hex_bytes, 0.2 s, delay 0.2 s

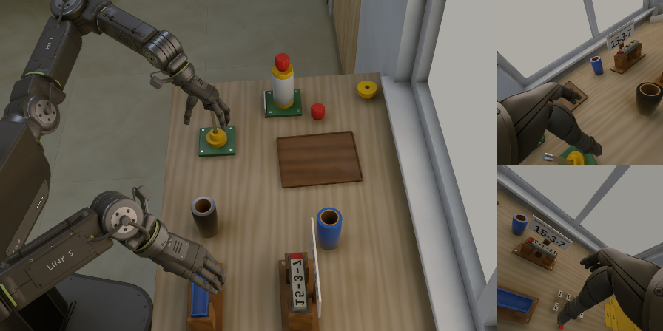R -164 934 501, 0 100 0, 98 0 -22, 81, tips 13 -10 103, 18 89 104, 3 90 105, -11 90 102, -24 88 86. L -178 1053 969, -5 95 -30, -98 1 19, 81, tips 13 7 104, 20 -86 105, 5 -86 105, -8 -34 54, -18 -33 48. Base. Camera 1239, -6 78 62, 100 7 0

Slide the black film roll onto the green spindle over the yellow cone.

80680180080080080000080080080080080080080080080080080080080080080098178186079C74598101080080080080080080080080080080080080080C80080A800800800
